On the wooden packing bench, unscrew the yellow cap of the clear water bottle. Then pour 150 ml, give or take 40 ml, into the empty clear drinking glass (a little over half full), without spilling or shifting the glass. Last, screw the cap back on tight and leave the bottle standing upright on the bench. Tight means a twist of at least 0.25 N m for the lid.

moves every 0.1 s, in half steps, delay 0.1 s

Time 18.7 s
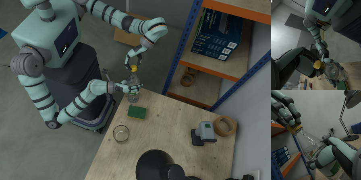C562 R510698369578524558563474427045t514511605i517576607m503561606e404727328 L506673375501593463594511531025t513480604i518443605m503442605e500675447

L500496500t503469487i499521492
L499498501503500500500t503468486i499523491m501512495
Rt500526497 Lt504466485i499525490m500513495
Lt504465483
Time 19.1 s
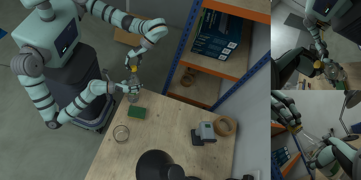C562 R510698369578524558563474427045t514511605i516576607m503561606e404727328 L506673374501594466594510531023t513478604i518443605m503443605e500673447

R498494504 L499496501499496501500m501513495
L499496501498486504500i500526490
Rt499527496i501486501 L497498503500476508500e498524504
L497498503500470511500
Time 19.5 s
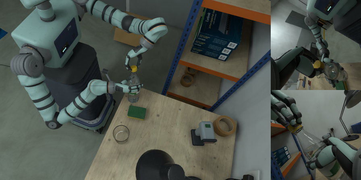C562 R510698369577524559563475427046t513510605i516576607m503561606e404727328 L506673374501594466592512538023t512478604i519443605m503443605e500674447

L497498503498468513500
L500498503498468513500
L500498503500468511500t509464483i496523490m500514495
L499498501500468511500
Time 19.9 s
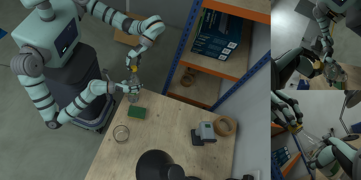C562 R510698369577524559563475427045t513511605i516576607m503561606e404727328 L506673374501594466579521558022t507478604i521445605m504442605e500680450

L499496501500468511500t514464483m500515494
L500496503500466511500
L500496503498464513500t519462483i503522491e494528508
L500498503498462513500
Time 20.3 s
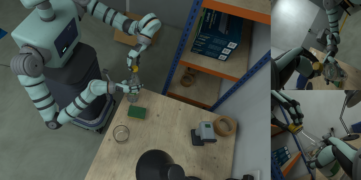C562 R510698369577524559564476427044t514512605i516577607m503561606e405727327 L506673374501594466564526573023t503479603i515446605m504442605e500685454

L501498501500460514500t520462481m499515494
L499496501498458516500
L497496503498464513500t519464482i490519491m499517494
L497496503500480506500t520465482i489520490m499517493
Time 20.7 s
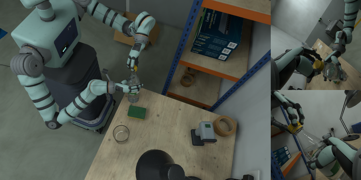C562 R510697369577524559564475427044t512512605i517577607m503561606e404727327 L506673374501594465534532588018t505475603i528449604m504441605e499691456

Lt521466482i490523488
hold
hold
L501496501500486506500
